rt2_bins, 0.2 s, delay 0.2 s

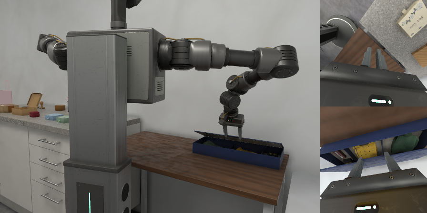R 395 -469 135, 41 -12 -90, 28 96 0, 60. L 410 370 253, 0 0 -100, 96 26 0, 15. Base. Camera -836 -440 420, 95 28 -12, 28 -96 2

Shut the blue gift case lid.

0 126 129 116 129 128 128 125 128 128 128 128 128 128 221 128 128 128
